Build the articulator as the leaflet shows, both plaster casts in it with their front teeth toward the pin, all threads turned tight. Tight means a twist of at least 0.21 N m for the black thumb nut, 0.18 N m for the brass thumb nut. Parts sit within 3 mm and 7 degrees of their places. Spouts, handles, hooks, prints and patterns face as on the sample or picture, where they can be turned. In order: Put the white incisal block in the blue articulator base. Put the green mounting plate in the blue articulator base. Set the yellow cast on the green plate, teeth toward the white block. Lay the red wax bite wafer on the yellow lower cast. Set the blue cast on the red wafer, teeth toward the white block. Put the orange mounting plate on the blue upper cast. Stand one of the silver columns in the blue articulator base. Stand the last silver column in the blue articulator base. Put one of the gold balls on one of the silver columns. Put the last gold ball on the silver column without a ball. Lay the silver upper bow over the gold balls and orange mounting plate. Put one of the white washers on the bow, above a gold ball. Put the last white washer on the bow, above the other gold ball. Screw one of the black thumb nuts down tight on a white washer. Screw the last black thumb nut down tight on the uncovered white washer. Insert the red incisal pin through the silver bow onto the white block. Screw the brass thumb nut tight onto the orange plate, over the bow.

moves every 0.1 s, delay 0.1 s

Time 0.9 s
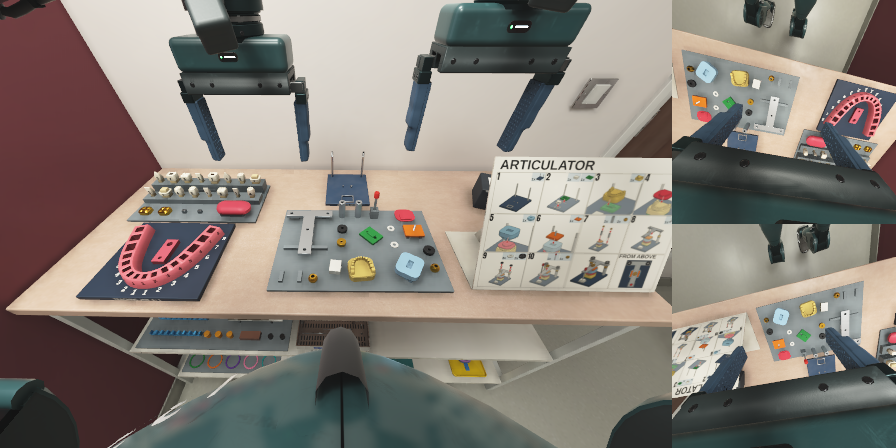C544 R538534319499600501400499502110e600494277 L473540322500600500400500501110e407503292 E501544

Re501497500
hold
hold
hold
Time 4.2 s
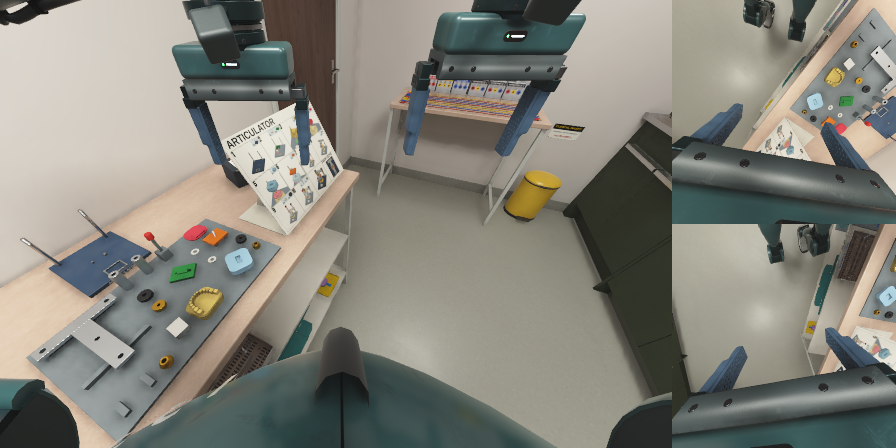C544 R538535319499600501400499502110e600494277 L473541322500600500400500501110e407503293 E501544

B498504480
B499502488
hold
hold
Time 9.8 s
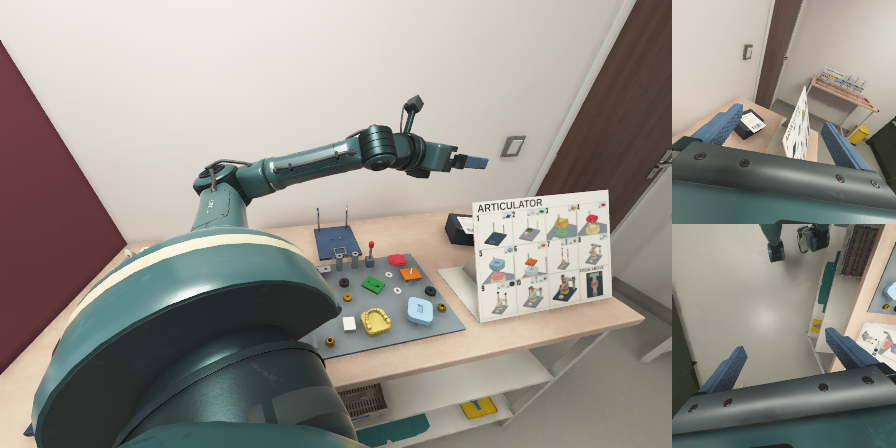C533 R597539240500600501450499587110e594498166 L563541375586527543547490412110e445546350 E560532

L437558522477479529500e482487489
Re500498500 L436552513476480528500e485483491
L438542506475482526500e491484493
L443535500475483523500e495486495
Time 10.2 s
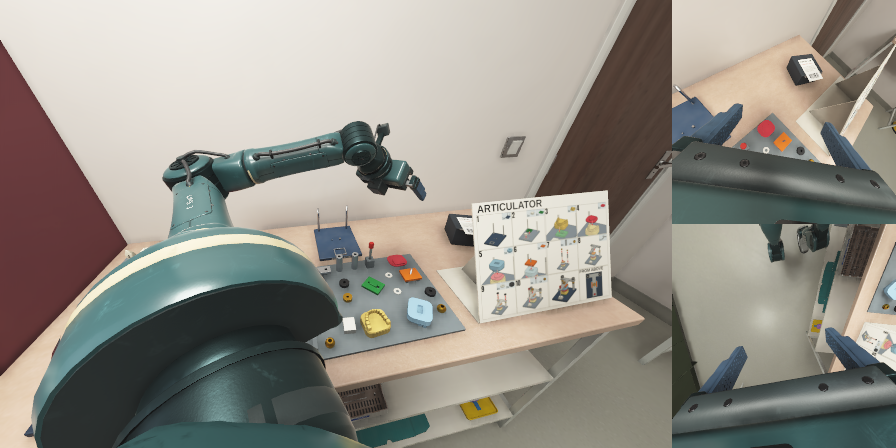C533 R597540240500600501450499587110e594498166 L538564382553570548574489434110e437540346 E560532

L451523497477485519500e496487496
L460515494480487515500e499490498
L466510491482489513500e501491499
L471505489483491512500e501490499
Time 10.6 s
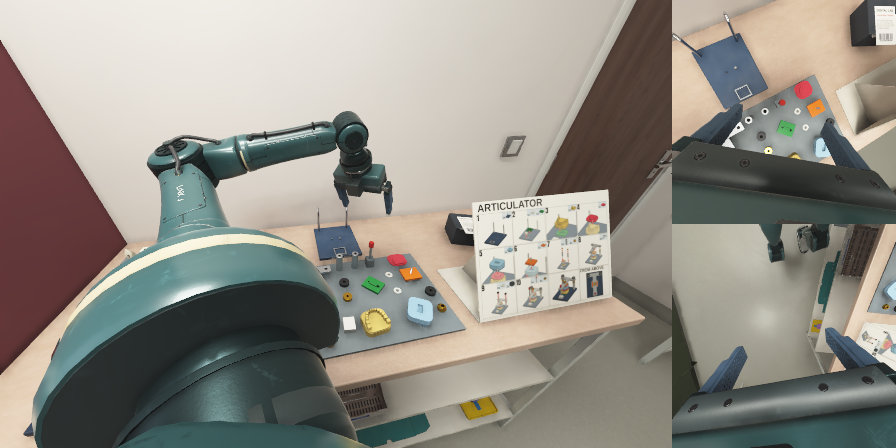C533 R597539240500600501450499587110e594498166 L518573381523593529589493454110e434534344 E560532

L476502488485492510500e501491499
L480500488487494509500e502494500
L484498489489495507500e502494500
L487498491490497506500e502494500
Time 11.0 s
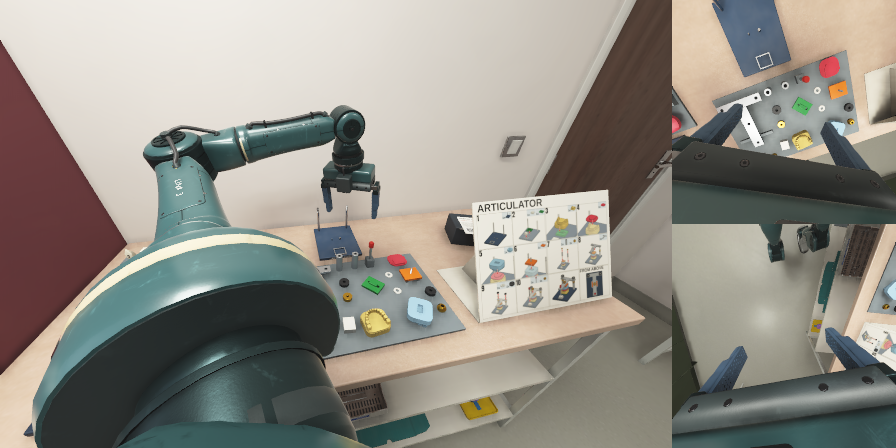C533 R597539240500600501450499587110e594498166 L508573376507599510594497465110e435530344 E560532

L490497492492498505500e502495500
L493498494495498504500e502497500
L496499497497499502500e501498500
L498500499
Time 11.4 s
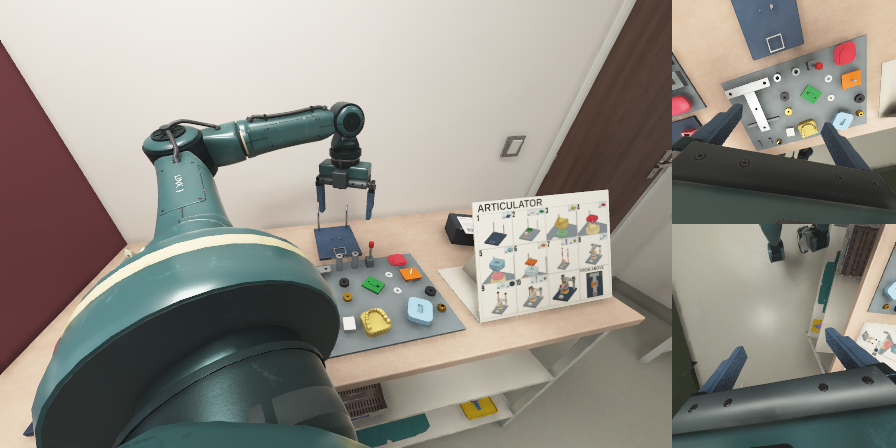C533 R597539240500600501450499587110e594498166 L504572373500600501595500468110e436527343 E560532

hold
hold
L500507502500499500500
L500515506500498500460
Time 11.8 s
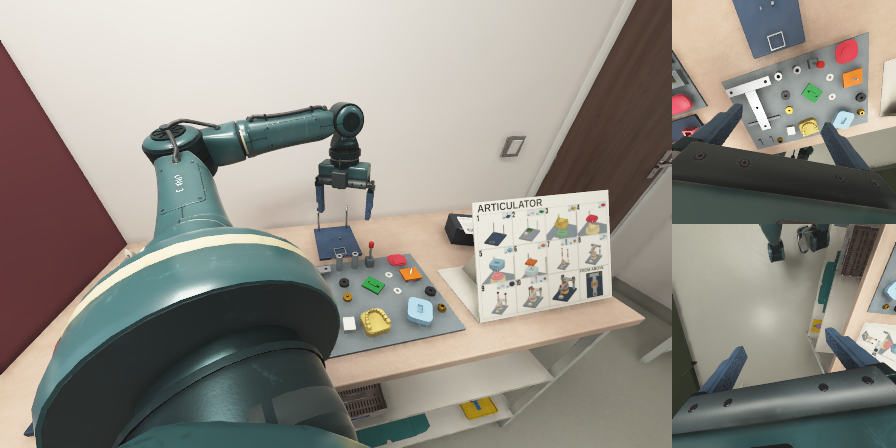C533 R597539240500600501450499587110e594498166 L504572372500600500595500468110e436527343 E560532

L499526516500495500460
L498533528500491500460
L497536539500488500460
L496534545501487500462
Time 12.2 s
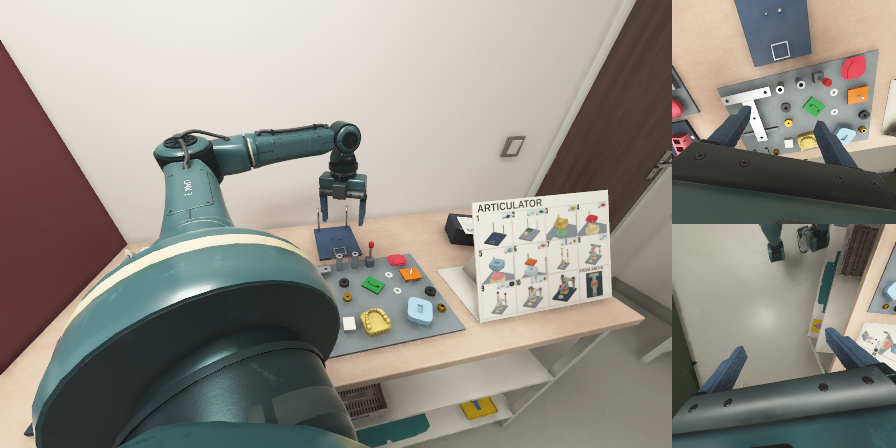C533 R597539240500600501450499587110e594498166 L504582379500600500597500475087e437532345 E560532

L495533548501486500500e521563512
L495532548500485500500
L497531549500485500500
L497531549501485500500
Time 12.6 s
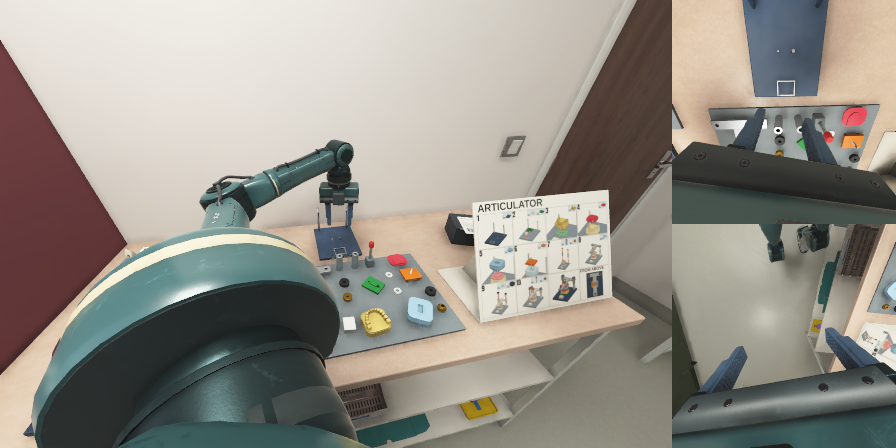C533 R597539240500600501450499587110e594498166 L501597401501600499600499498049e446554350 E560532

L497533546501486501500
L497534542501488501500
L498532530501492501500
L499527517502495500500
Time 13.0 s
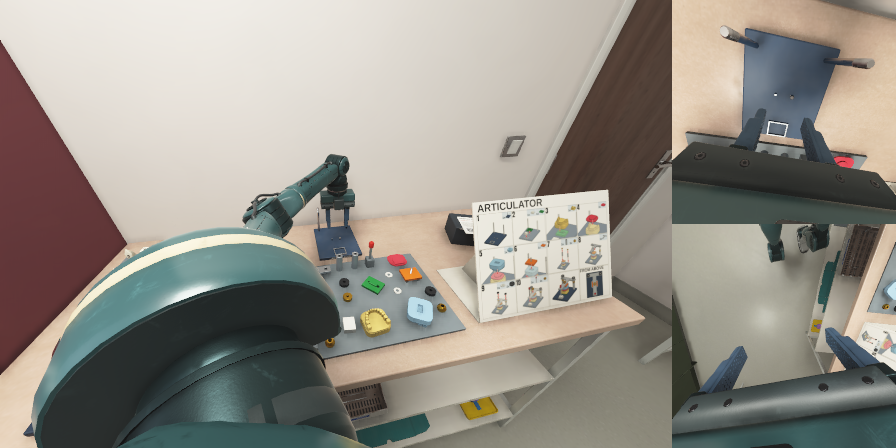C533 R597539240500600501450499587110e594498166 L500611418500600499599500517049e463564353 E560532

L499517507
L499508502
L500502501
L501500501500500500500
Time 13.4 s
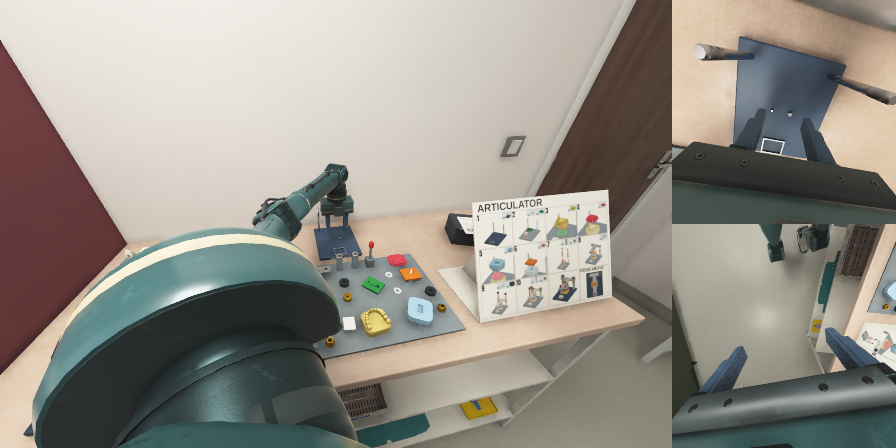C533 R597539240500600501450499587110e594498166 L500618421500600500598500519049e468566353 E560532

hold
hold
hold
L499506498
L498512497500500501500
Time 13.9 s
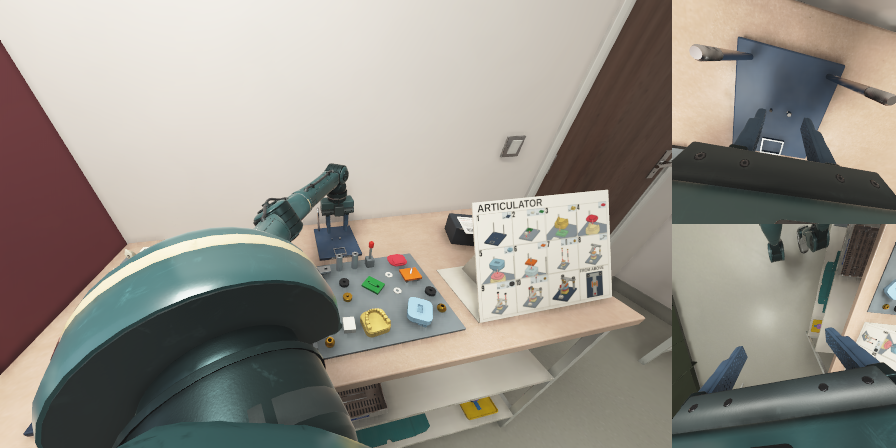C533 R597539240500600501450499587110e594498166 L500618421500600500598500519049e468566353 E560532

L498517497
L499518498
L500514499
L500507500
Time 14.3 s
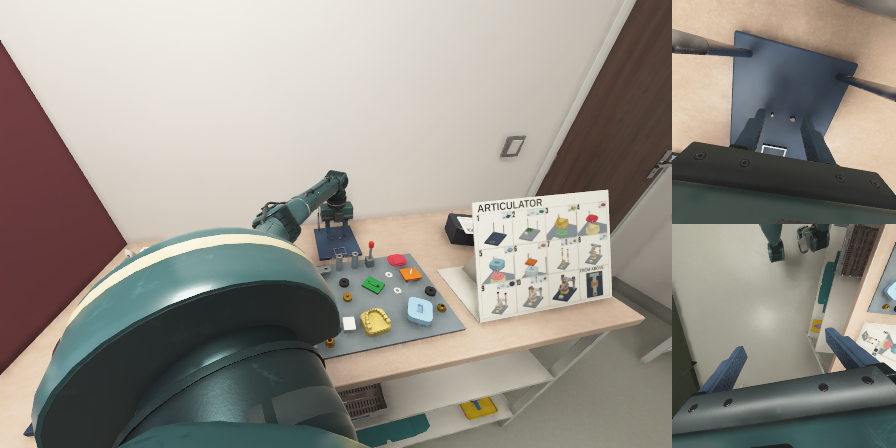C533 R597539240500600501450499587110e594498166 L499624420499600500598501519049e467569352 E560532

hold
hold
hold
L500500500500500500476
hold
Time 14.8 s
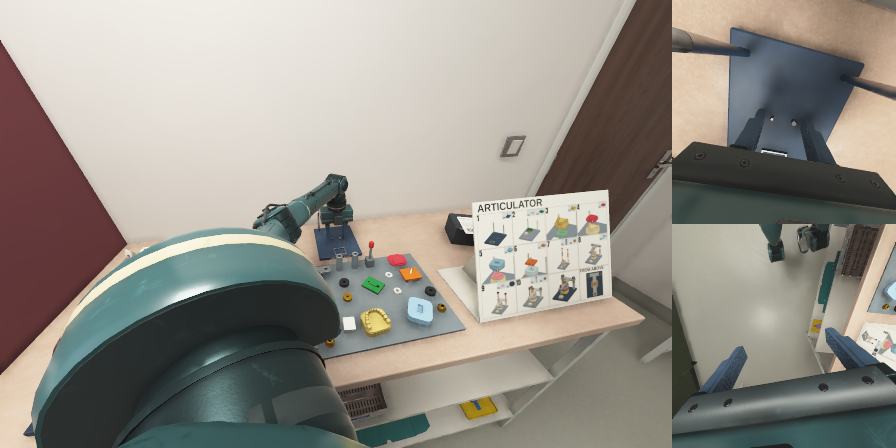C533 R597539240500600501450499587110e594498166 L499626420499600500598501519049e467569352 E560532

hold
hold
hold
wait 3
L501500498
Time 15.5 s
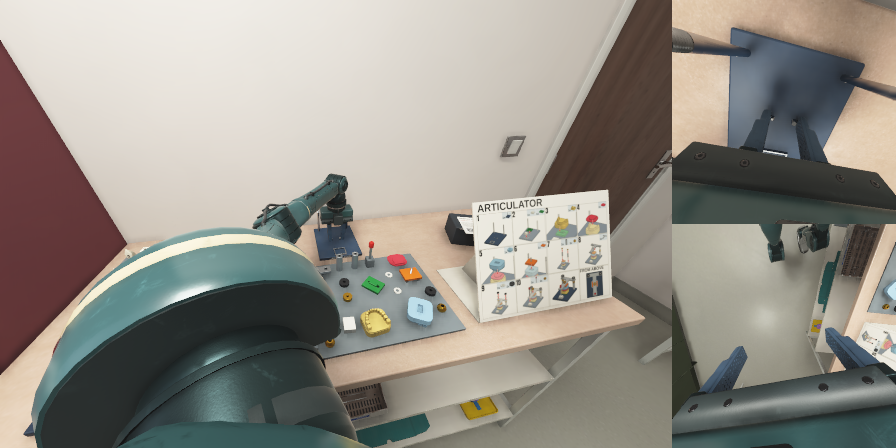C533 R597539240500600501450499587110e594498166 L499626420499600500598501519036e467569352 E560532

L501500496
L502500492
L503500488
L503500486498500500500
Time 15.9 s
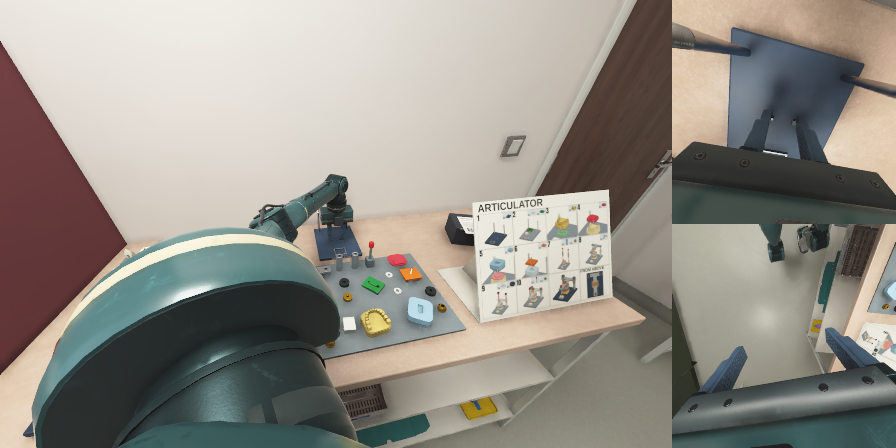C533 R597539240500600501450499587110e594498166 L499626419499600502598501519036e465570351 E560532

L503500486
L503499489
L502499491
hold
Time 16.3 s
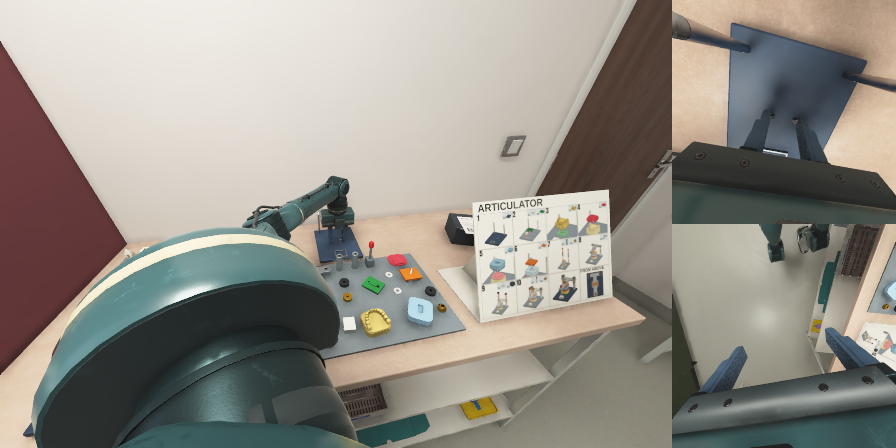C533 R597539240500600501450499587110e594498166 L500626416499600501598501520036e462570350 E560532

hold
hold
L500499500500500500500
hold
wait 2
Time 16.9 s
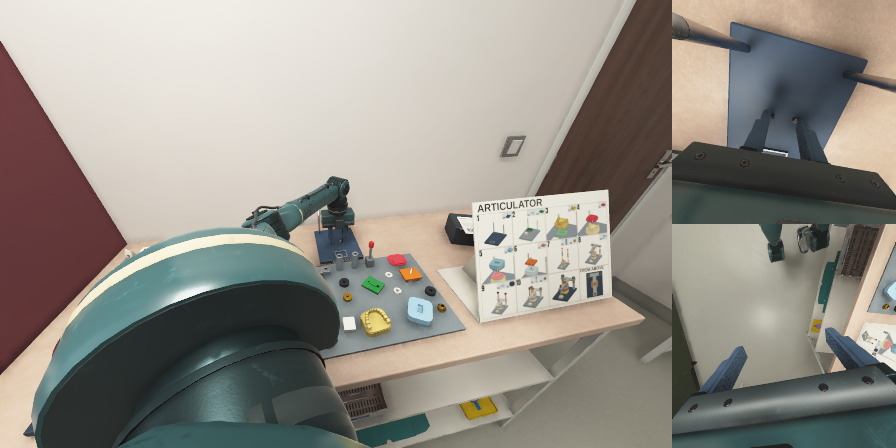C533 R597539240500600501450499587110e594498166 L500626415499600501598501520036e461571351 E560532

L500499500500500500512
hold
hold
hold
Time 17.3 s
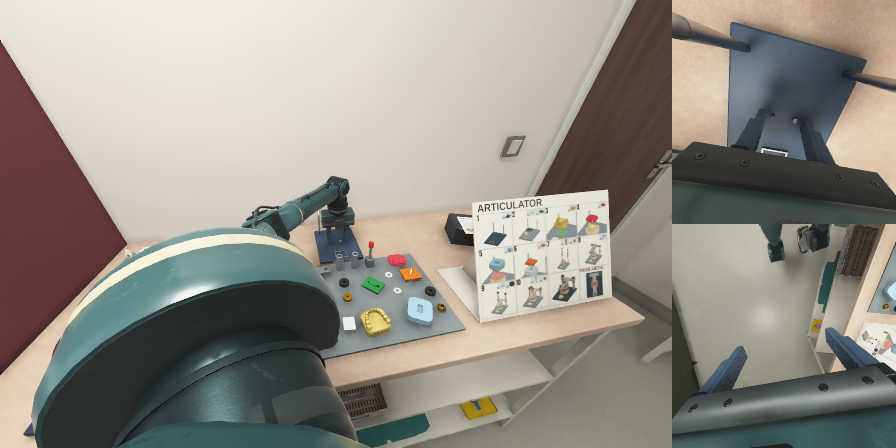C533 R597539240500600501450499587110e594498166 L500626415499600501598501520048e461571351 E560532

hold
hold
L500493499
L501485496499499500500
L502475487499494500500
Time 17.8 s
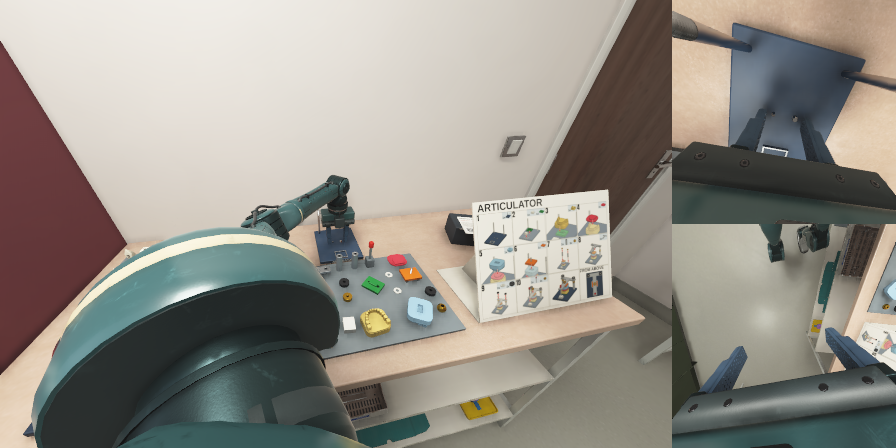C533 R597539240500600501450499587110e594498166 L500624415499600500598501520048e461570351 E560532

L502470475500488500500
L501471464500482500500
L502475456500478500500
L503482455500477500500e465459495
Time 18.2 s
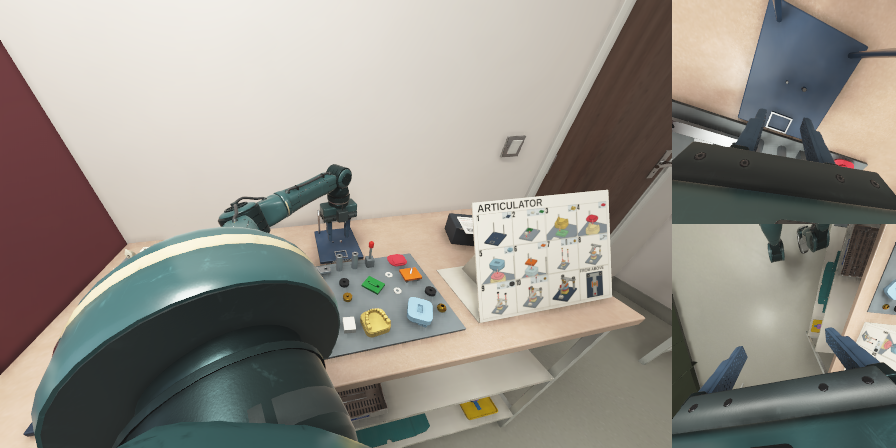C533 R597539240500600501450499587110e594498166 L501613403499600501592501538048e451565350 E560532

Re500500501 L505486457500479500500e473431497
L506489455499479499500e486413496
L504491450498475499500e495423492
L503493446498473500500e498443489
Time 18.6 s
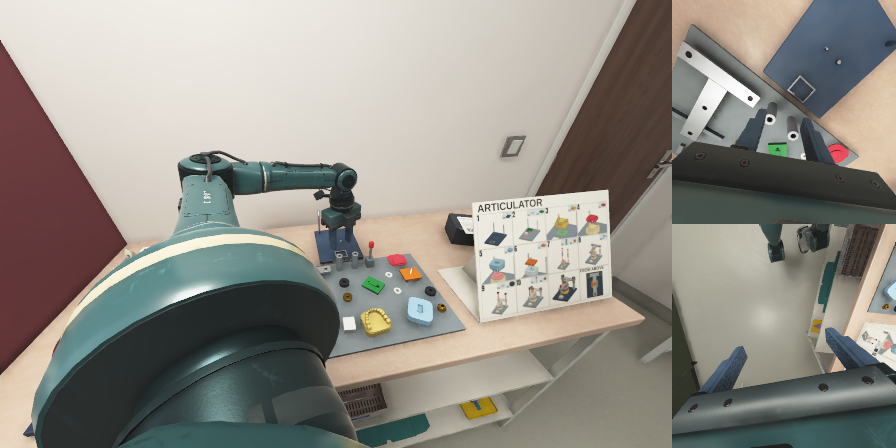C533 R597539240500600501450499587110e594498166 L503608387499600502579500562048e440540348 E560532

L503495445499472499500
L504497444499472499500
L504499445499472500500
L504502445499472500500
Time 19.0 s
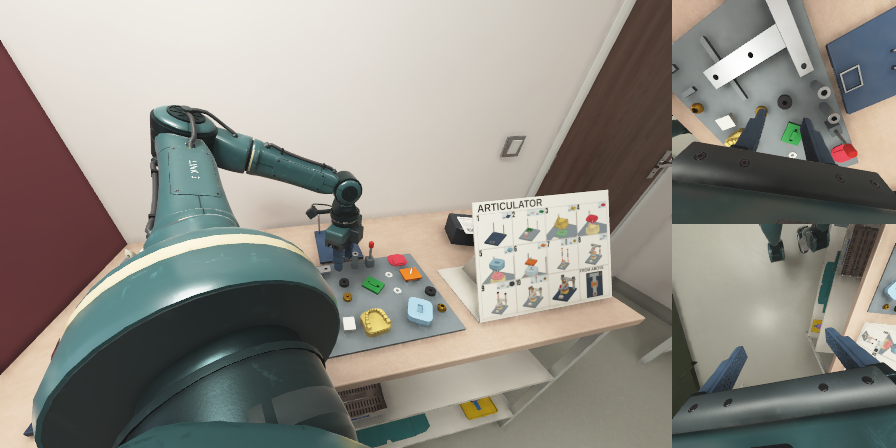C533 R597539240500600501450499587110e594498166 L504605365499600500549500587048e439521343 E560532

L504506445500472500500
L504511448500474500500
L504518451499475500500
L504522461499480499500
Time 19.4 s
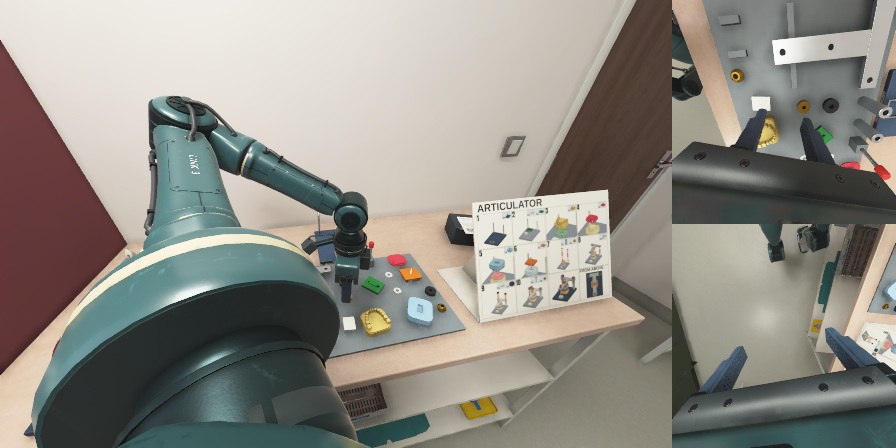C533 R597539240500600501450499587110e594498166 L506608342499600501512499599048e440518343 E560532

L502523477500488499500
L501520491500495500500
L501513498
L501505500
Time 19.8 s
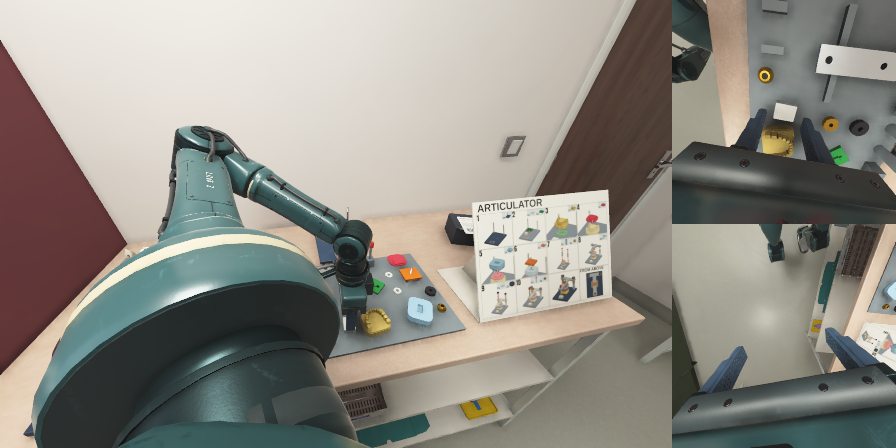C533 R597539240500600501450499587110e594498166 L507617331499600500492500600048e442528347 E560532

hold
hold
hold
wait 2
L500506501500499500500
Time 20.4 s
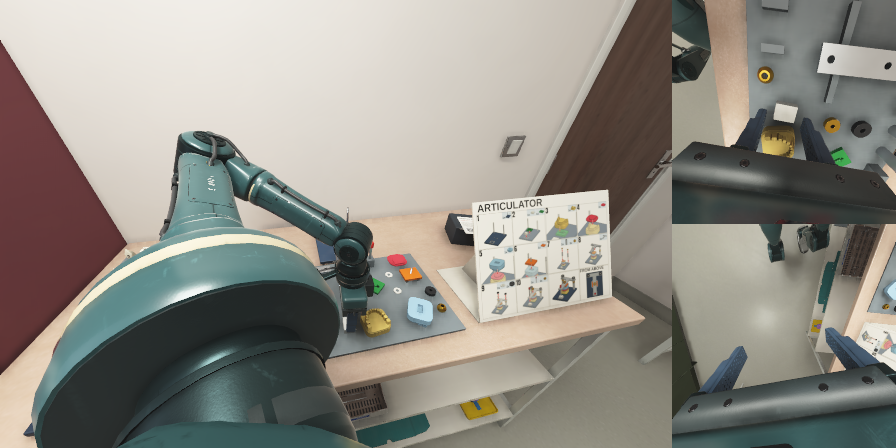C533 R597539240500600501450499587110e594498166 L507618331499600500493500600048e442531348 E560532

L500512501
L500516501500499500500
L500516501
L500512501
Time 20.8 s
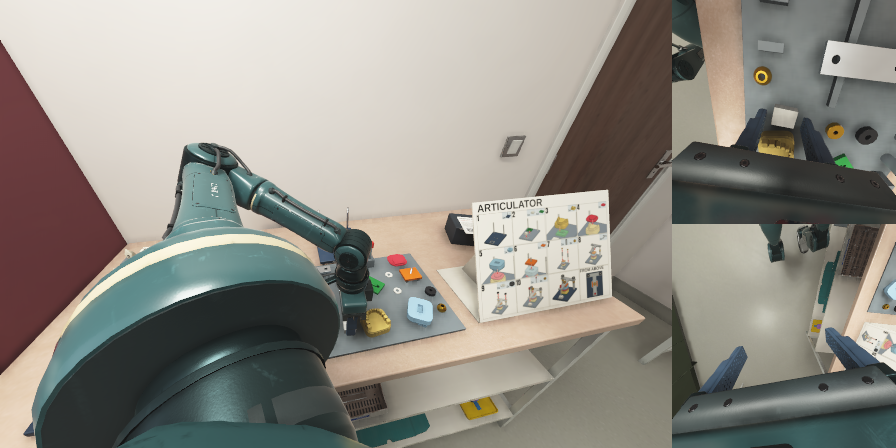C533 R597539240500600501450499587110e594498166 L507623331499600500491500600048e442535348 E560532

L500507501
hold
hold
hold
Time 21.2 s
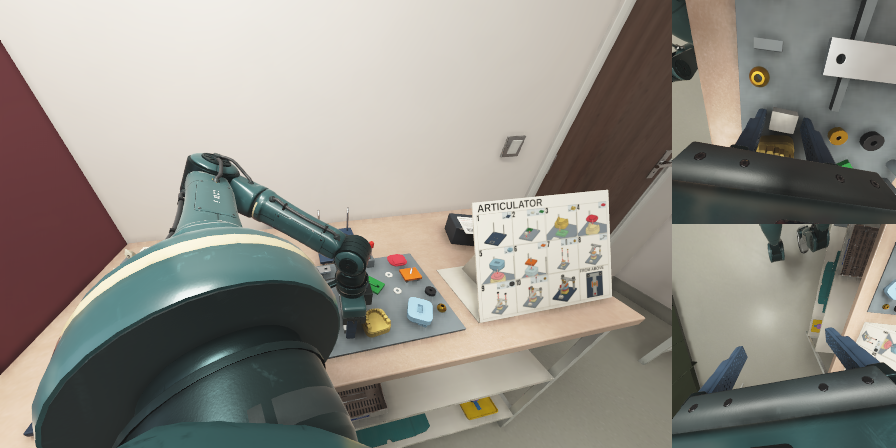C533 R597539240500600501450499587110e594498166 L507626331499600500491500600048e441540348 E560532

L500500499500500500478
hold
L500500500
hold
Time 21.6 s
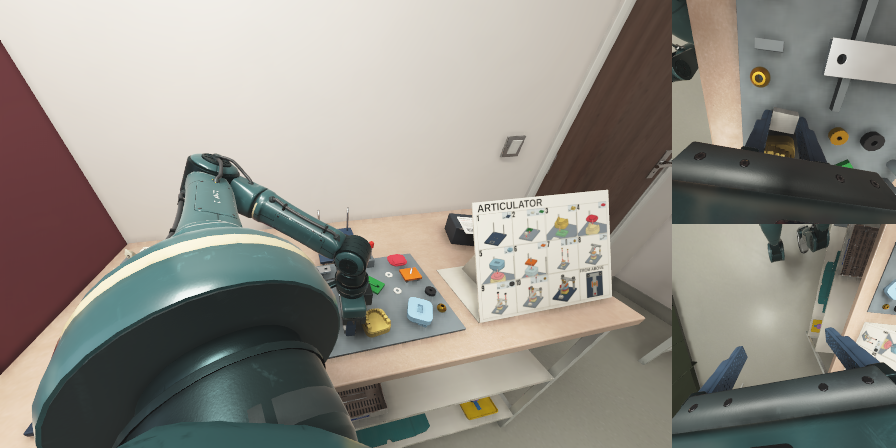C533 R597539240500600501450499587110e594498166 L507626331499600500491500600033e441540348 E560532

hold
hold
L500500500500500500490
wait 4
L500493501
L500486503500497500500
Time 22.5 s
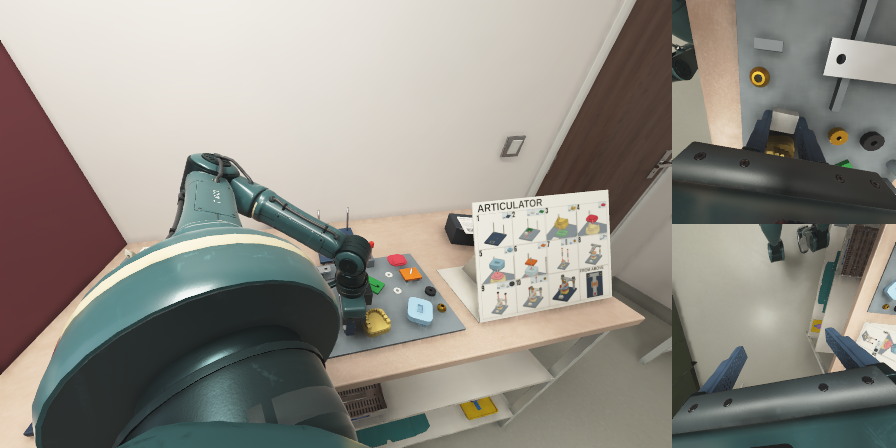C533 R597539240500600501450499587110e594498166 L507625331499600500491500600032e441540348 E560532

L500479514500489500500
L499474527500481500500
L499473539500473500500
L498477545500467500500
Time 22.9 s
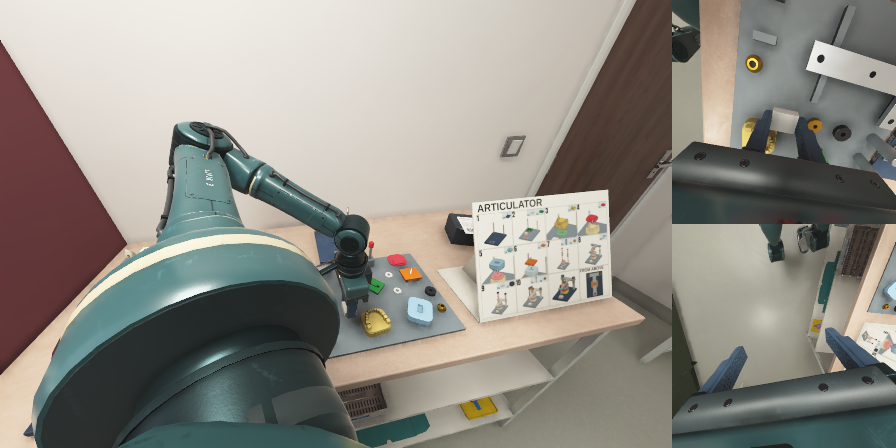C533 R597539240500600501450499587110e594498166 L507616339499600500472500596032e442527347 E560532

L497481548500465500500
L497484550501465500500
L497488549501465500500e502498500
L497491549501464500500e504503503
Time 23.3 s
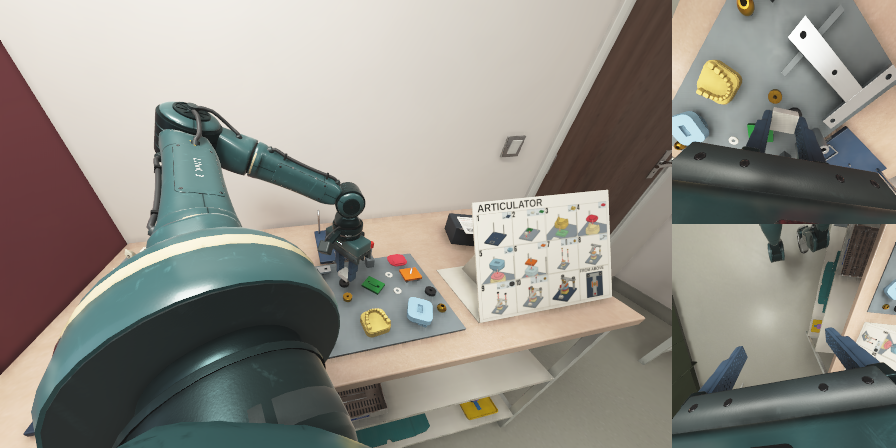C533 R597539240500600501450499587110e594498166 L505608359499600500429499570032e441520344 E560532

L497494549500465500500e505510506
L497497549500465500500e507516509
L497503548500465500500e509521511
L497509547501465501500e512521511
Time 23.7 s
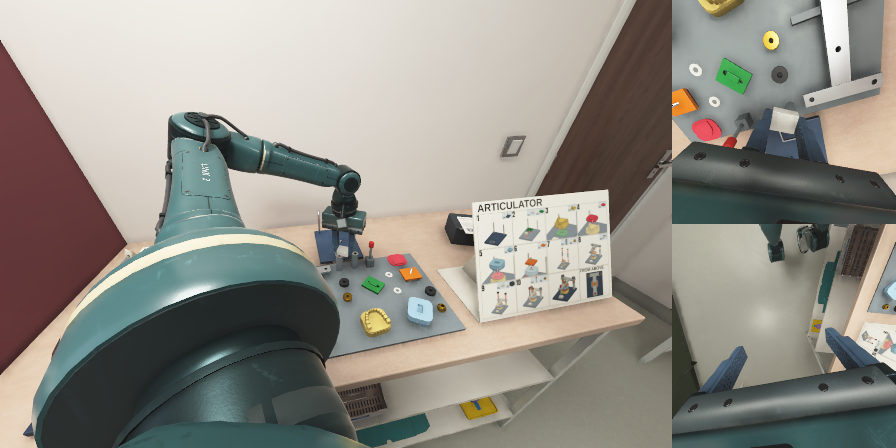C533 R597539240500600501450499587110e594498166 L504606380499600499403499526032e443523346 E560532

L496518542501470501500e518514511
L497524534501476500500e525502510
L499525523501484500500
L500524511501492500500
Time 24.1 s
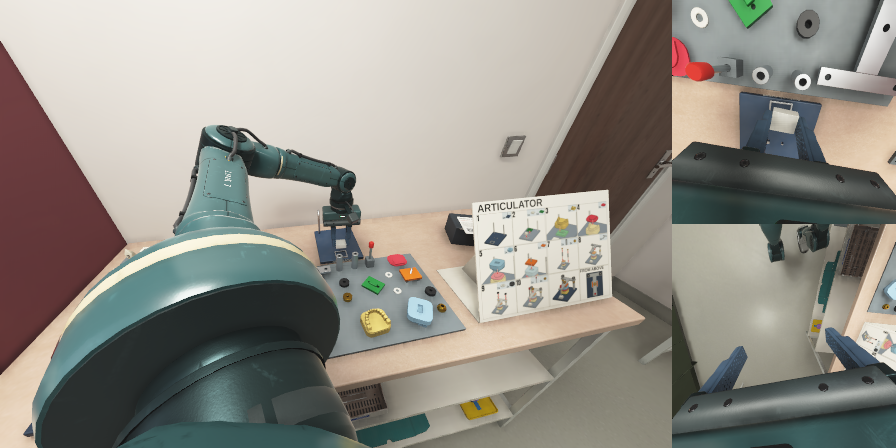C533 R597539240500600501450499587110e594498166 L503613394499600499401498488032e450529351 E560532

L501517504
L501509501
L501503500
L500501499500500500500
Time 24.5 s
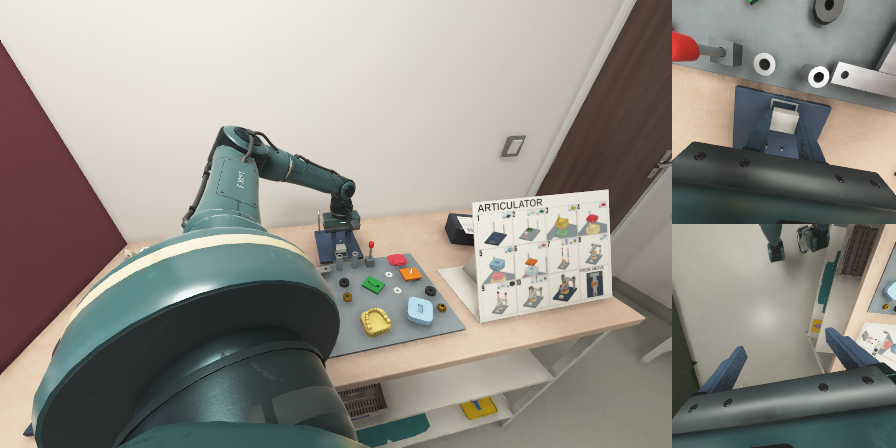C533 R597539240500600501450499587110e594498166 L503620398499600500402499481032e455530352 E560532

hold
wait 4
L500501500
L501503500
L501505500
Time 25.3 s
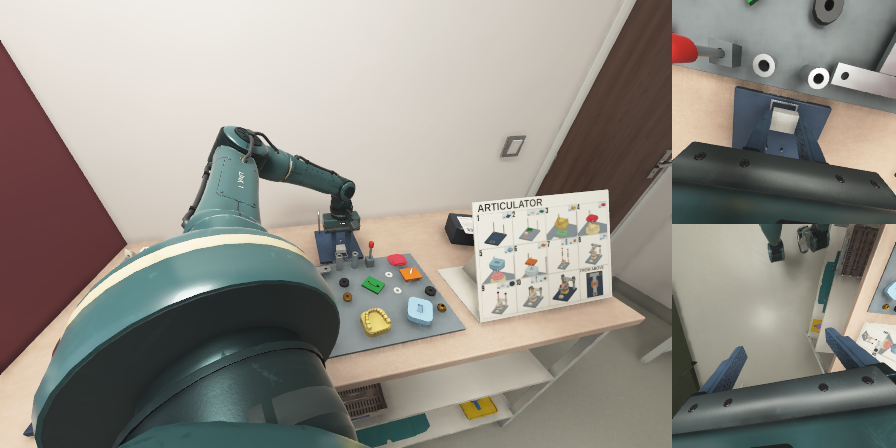C533 R597539240500600501450499587110e594498166 L503620397499600500402499481032e455530352 E560532

L501506500500500499500
L501506500
L500505500
L500505500
